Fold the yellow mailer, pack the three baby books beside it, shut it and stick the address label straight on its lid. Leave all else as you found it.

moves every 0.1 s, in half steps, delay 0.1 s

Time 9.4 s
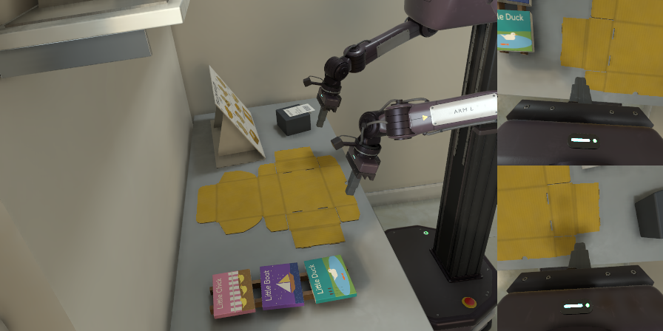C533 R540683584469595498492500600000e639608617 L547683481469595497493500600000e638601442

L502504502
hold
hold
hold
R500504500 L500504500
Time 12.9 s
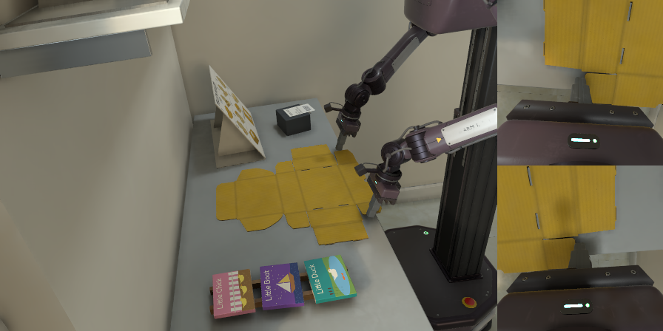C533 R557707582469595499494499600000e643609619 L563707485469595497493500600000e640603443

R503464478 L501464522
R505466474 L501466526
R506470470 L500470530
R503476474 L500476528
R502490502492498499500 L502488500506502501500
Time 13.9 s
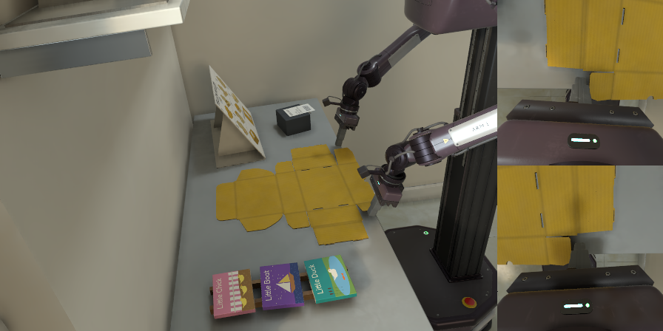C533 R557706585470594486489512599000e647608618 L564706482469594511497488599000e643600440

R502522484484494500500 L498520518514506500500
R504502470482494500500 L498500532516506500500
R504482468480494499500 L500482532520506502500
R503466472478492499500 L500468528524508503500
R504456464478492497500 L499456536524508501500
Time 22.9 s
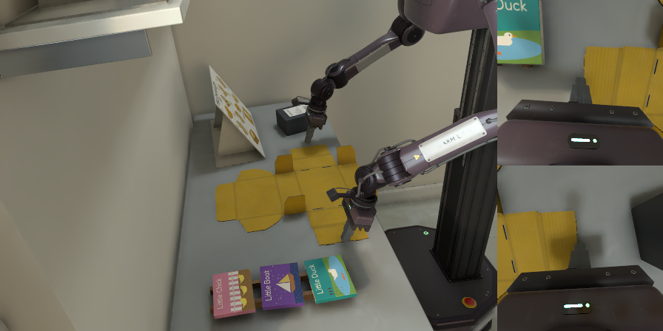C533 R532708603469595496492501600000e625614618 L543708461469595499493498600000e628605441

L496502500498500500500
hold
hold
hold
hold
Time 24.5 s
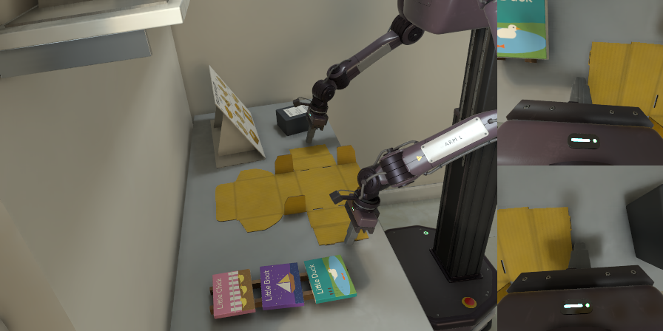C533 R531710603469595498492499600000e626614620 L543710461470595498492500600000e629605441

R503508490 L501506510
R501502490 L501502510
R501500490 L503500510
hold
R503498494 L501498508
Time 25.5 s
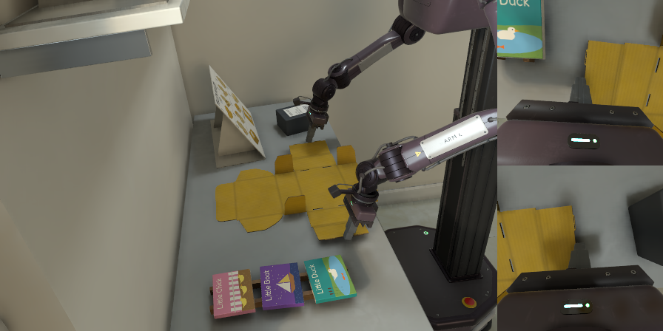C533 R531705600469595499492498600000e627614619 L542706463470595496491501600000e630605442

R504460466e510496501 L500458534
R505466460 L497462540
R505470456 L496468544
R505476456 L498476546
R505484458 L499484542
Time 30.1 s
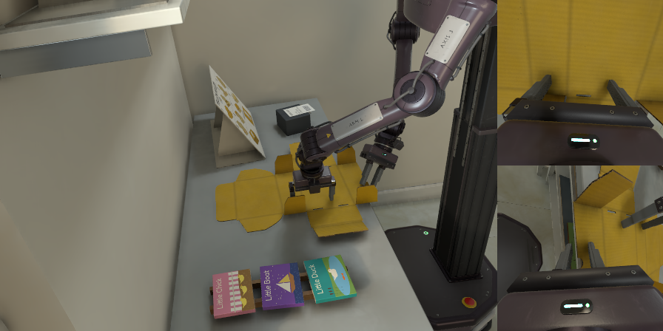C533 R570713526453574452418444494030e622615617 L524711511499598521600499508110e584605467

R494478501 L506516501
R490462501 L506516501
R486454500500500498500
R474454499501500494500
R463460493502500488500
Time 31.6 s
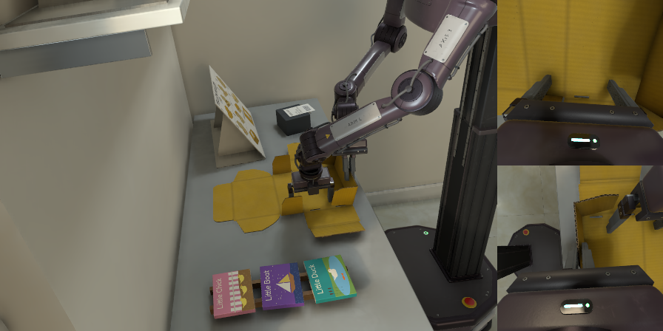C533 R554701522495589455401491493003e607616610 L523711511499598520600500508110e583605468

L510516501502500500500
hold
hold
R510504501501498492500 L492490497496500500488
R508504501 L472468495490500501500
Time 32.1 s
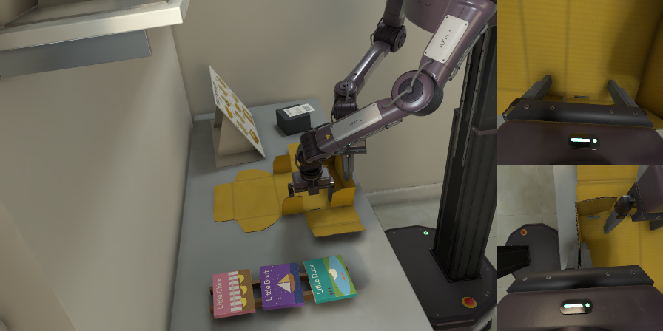C533 R555701522494589455401490493003e607616610 L523711511498598521600500508110e583605468

R502504502501500492500 L440470493479500505500
R500504502 L432490481471500506500
R498504502501500494500 L455496458475500505500
R496506501501500494500 L485496442486500502500
R494506501501502490500 L507494457494498501500
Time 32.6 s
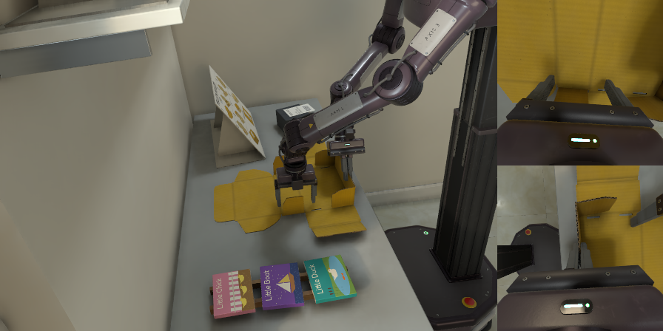C533 R554701522499590455400495492003e606616608 L510707506496600503600504507098e574600474

R496506500502502486500 L518488486
R498506500501500490500 L524474499500500496500
R502506502501500494500 L526462503501502492500
L536460504499502490500
L548462504500500488500
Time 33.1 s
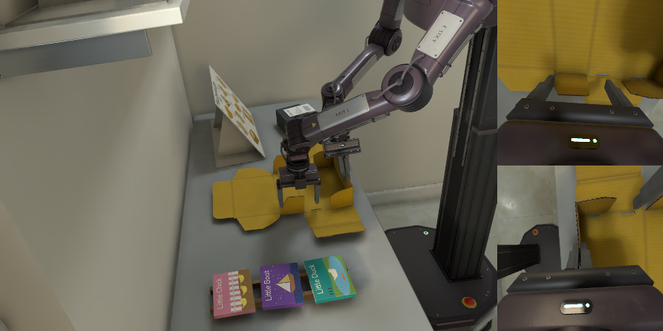C533 R553701522507590456400503491003e602616605 L513701500497600500600503508098e578601466

L556468505501500490500
L562480504501500492500
L566490502501500490500
L568500505
L566514504
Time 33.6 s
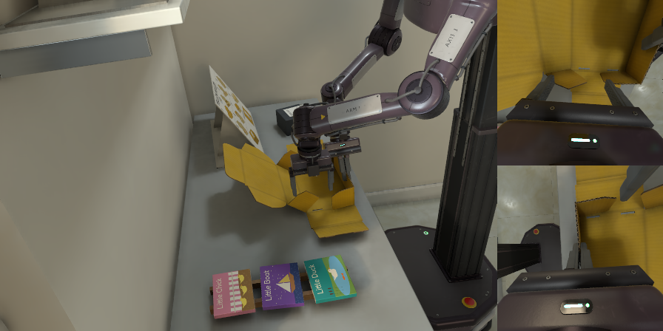C533 R554701522508589456401504490003e602616604 L525692501502600501600498508099e585603459

R496506500502504500517 L562528504500500498478
L544534502500500498500
L524534499500502496500
L510528497501502494500
hold
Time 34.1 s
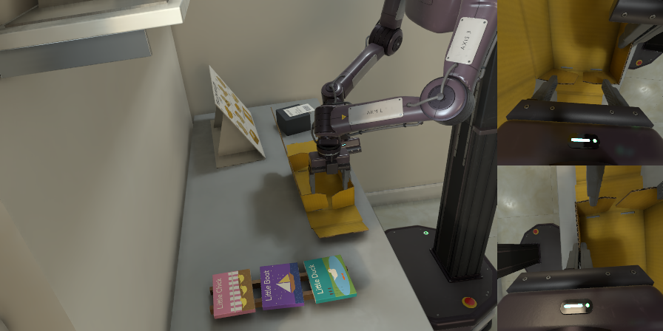C533 R554701522507590456401503491005e601616604 L537694502498600500600502508079e594605454

R500500500500502500500
hold
hold
hold
hold
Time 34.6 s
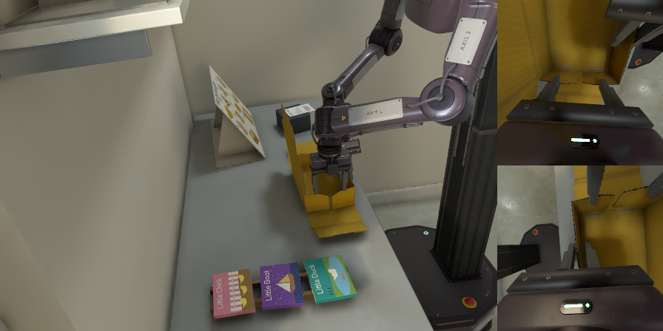C533 R553702523507590456400503492020e602616604 L537695502499600500600501507076e594605454

hold
R498500498
hold
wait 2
R492454531502508500480
R483416568506520503500
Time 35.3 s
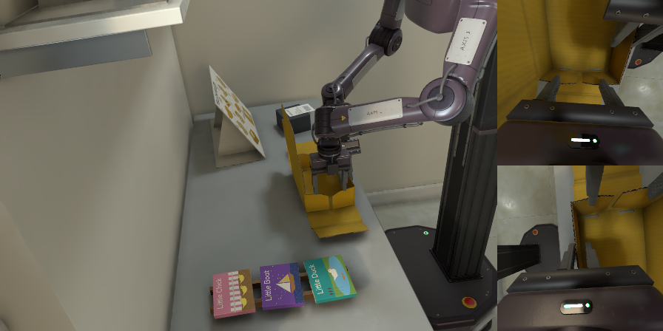C533 R553700523507590456400504493020e601616604 L537695502499600500600501507076e594605454

R471434599515546508500
R461468616523570511500
R456482625523582511500
R454486629517584512500
R450496629503580510500
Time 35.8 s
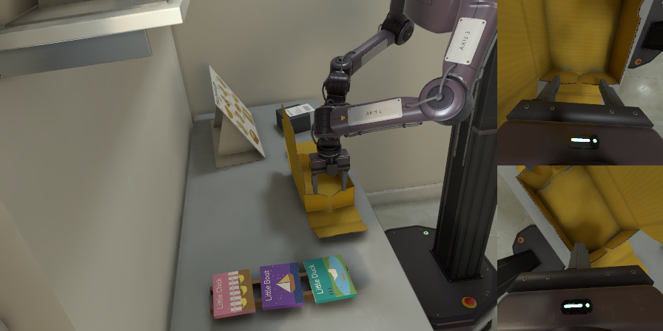C533 R543687553479595476412493547000e616614621 L537695502499600500600501507076e593605454

R448508628489576509500
R446514626481572510500
R448518624476568511500
R449530619476564511500
R454550607479554509500
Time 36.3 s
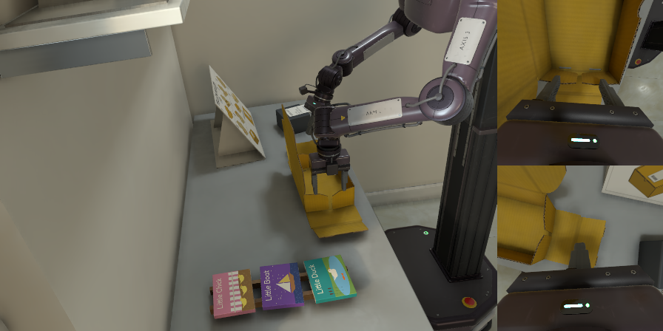C533 R529690588458589484464499593000e628609629 L537695502499600500600501507076e593605454

R466584576483532506500
R479602538490512503500
R494564487492502501500
R503512448494496499520
R506476436496494501500
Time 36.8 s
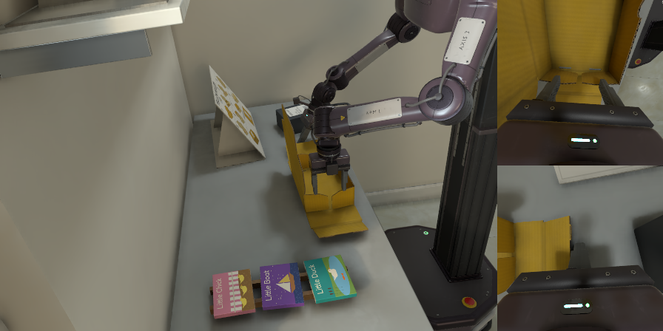C533 R522709598451585482484512598000e623613623 L537695502499600500600501507076e593605454

R504460436494494503540
R504454434492494501540
R501450442492492501537
R499448447490490503500
R496448449488490502500
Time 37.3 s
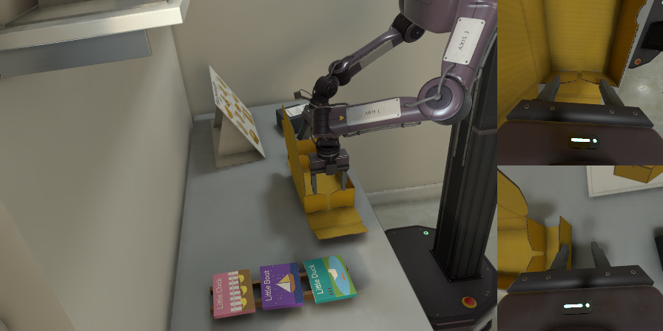C533 R522696585450583474479517596050e627613621 L536695502499600500600501507076e593605455

R497454441486490500500
R498462435484490498500
R501470430484490496500
R503480428484490496500
R505500430489492495500
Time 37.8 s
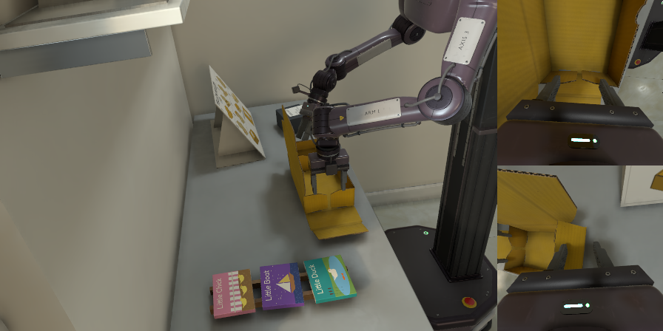C533 R522686569455579459471531591051e626613619 L536695502499600500600501507076e593605454

R506520436493494493500
R505538446
R505550460502502498485
R506548481516510500500
R508540497532518504500
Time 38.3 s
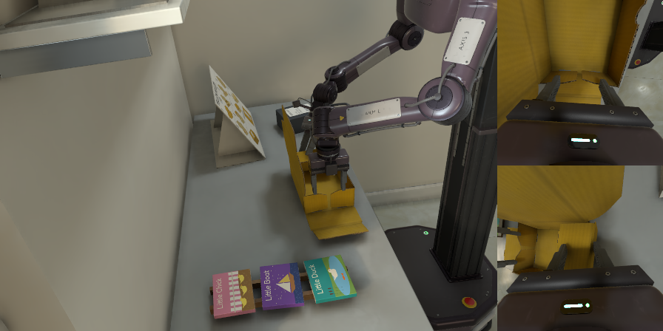C533 R523694555458579456471534589051e622616612 L536695502499600500600501507076e593605454

R509530505539522507500
R511526507539522507490
R508522517532520506490
R507518523522514505489
R503522521514508502500
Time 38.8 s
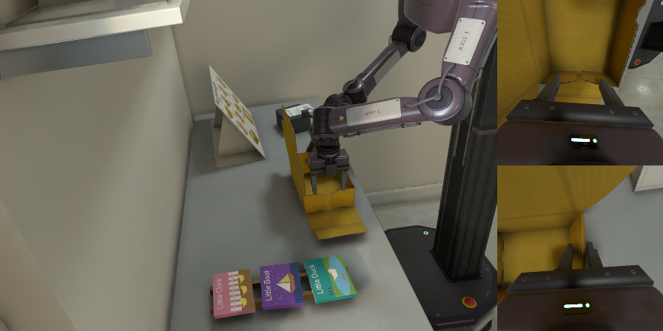C533 R525701556448585489487504599026e622617607 L536695502499600500600501507076e593605455

R502530514
R502534512
R502532514504502499490
R500520512
hold
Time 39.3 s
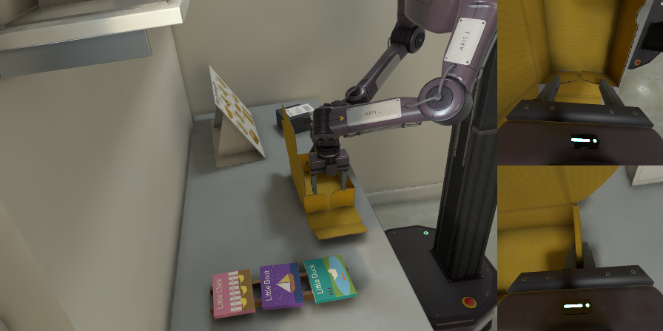C533 R525705557446584494489501599009e620617604 L536695502499600501600501507076e593605455

hold
R501518510500500498497
R501528510
R501540510
R501554510
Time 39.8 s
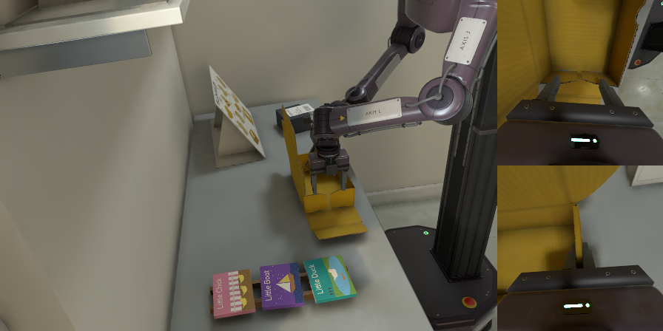C533 R525705557446584494489500599009e620617604 L536695502499600501600501508076e593605455

R501564510500500496510
R503558508501502494505
R505552509501502494500
hold
hold
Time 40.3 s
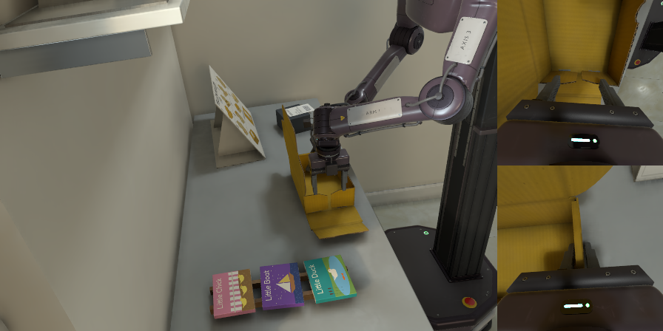C533 R525709557447585494489500599019e618618603 L536695502499600501600500508076e593605455

hold
hold
hold
hold
R497532508 L505482489502490500460
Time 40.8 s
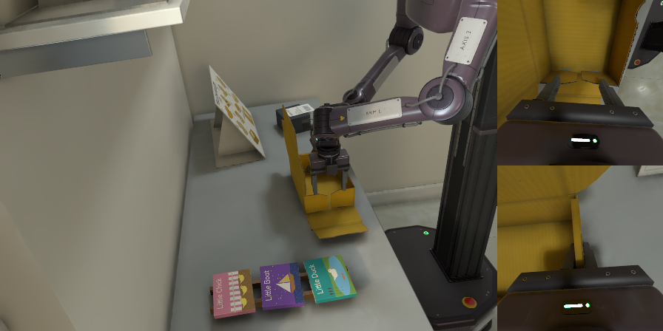C533 R525709557450586494489501599014e618618602 L536695502500600501600500508076e593605455

L505454476505474505460
R495528505 L499462458512450514460
R495526505501500508500 L502492438520430519500
R494526503 L501506428524420521500
R494524503 L500506423524418521460
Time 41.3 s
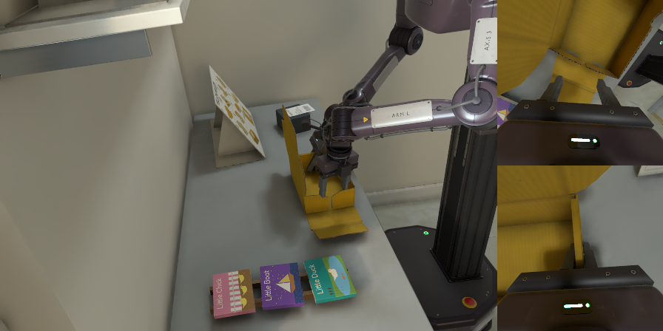C533 R525709557450587494489500599014e618618603 L538689491487599509587507549059e606604444

R492522503 L500506423524418521460
R492522501499500508500 L498506423523418523462
R492520501 L498508421521418523500
R492518501 L500512421522420521500
R492518501 L499534427520432519500
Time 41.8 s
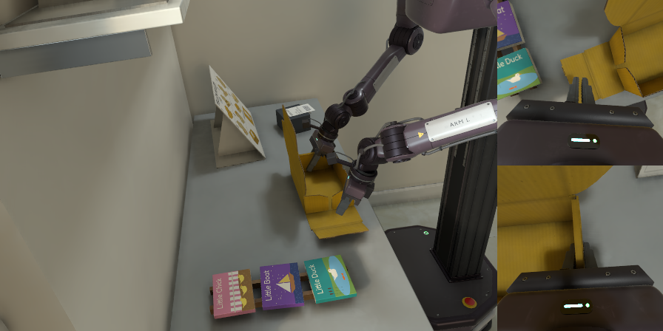C533 R525709557449586494488500599014e618618603 L539690469459591509525502597000e630598433

R490516499 L498562437516448514500
R490516499 L495584457511472507500
R492514499 L494588481506492503500
L491552521506502503500
L493506556508504503520
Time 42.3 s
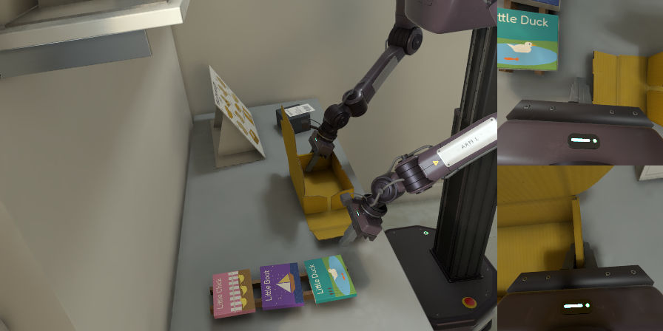C533 R524709556449586494488500599014e618618602 L538708457449586505493490599000e634603441

L492476562506504503500
L490462563506506503540
R498514500499500504500 L490456565508508503540e507496493
L489452557510508503538e505492489
R500514500 L486450547509508505500e503492488
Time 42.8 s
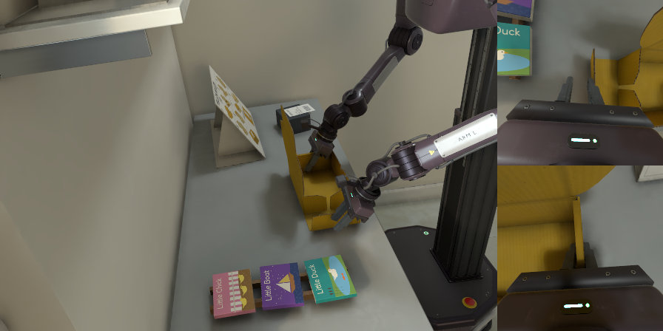C533 R524709557449586494488500599014e617618602 L535699471446584512498484599034e636604442

L484448548511508505500
L483454554514510504500
L482460560516510502500
L483470568516510500500
L485482571516510498500
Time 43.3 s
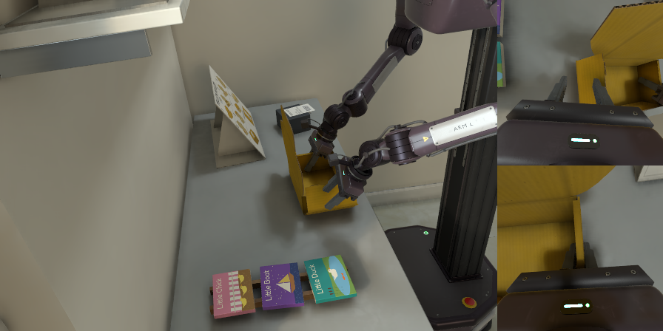C533 R524709557448585494489500599014e618618602 L531686485446580527506472596050e635603440

L489502569512508498500
L492522562508506497500
L496540550504502497500
L497550538499498496486
L501548520484490496500
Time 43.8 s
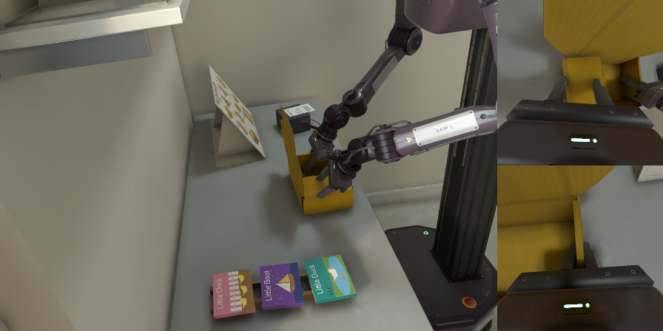C533 R524709557448585494488500599014e618618602 L528691502449578536510463593049e630608448

L507546505468482496500
L508532497460478497500
L511526493460478497473
L512520485468482498500
L514520488478488499500
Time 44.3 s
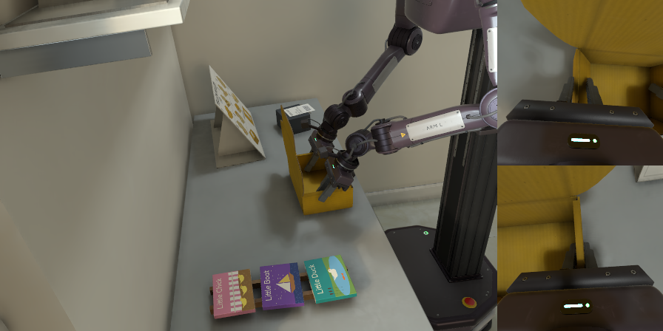C533 R524709557448585494488500599014e617618602 L529699501447585502492493599017e628613457

L511530491
L511540491497498496500
L509538491
L505534493498498498490
L503524492
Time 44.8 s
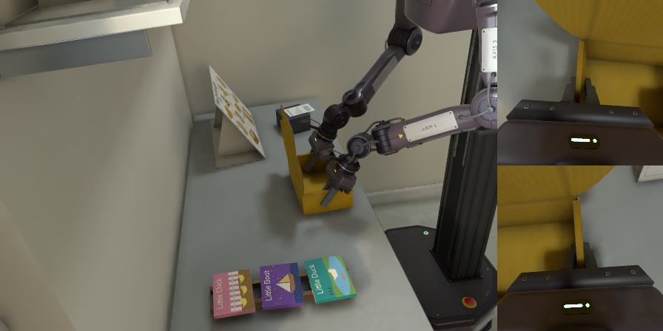C533 R524709557448585494488500599014e617618602 L530705501446584495488499599016e625614461

L503510492498500498500e493498495
hold
hold
hold
R500516500 L502506498
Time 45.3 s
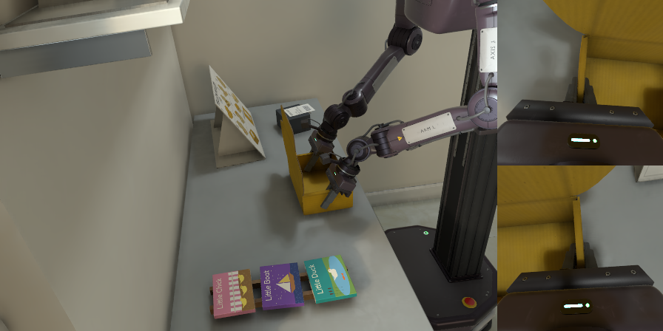C533 R524709557448585494488500599014e618618602 L530707500447585494488500599009e624615461

R500520500 L502516498
R500526500 L502528498
R500532500 L502542498
R500536500499500504510 L502552498500500498515
L504550499
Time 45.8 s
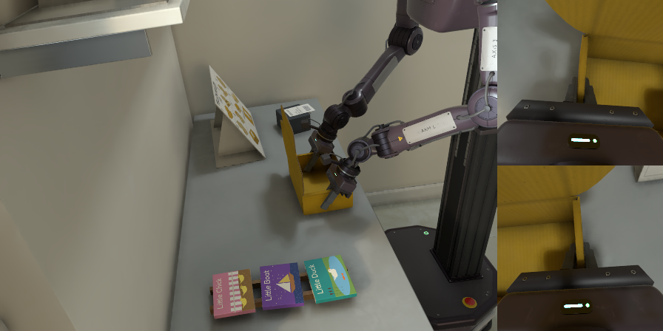C533 R524709557448585494488500599014e616618601 L530707500445584493488500599009e623615462

L504548499
hold
hold
hold
hold
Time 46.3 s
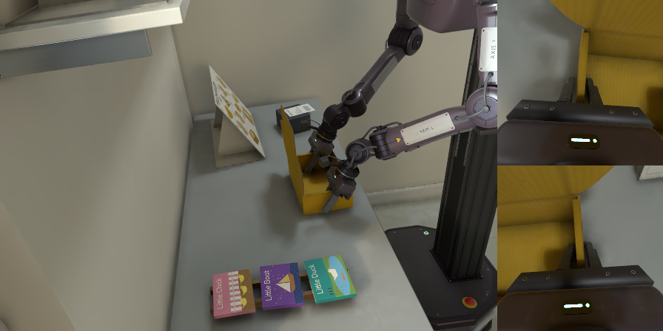C533 R524709557449586494488501599024e616618601 L531709500449586495488499599024e622615463

hold
R514484504502500502500 L510484497498500504500
R528432505502500500516e547492542 L524434499498500500500
R528388505500500504500 L526392501500498500500
R537378511498492504500 L537380497500492500540
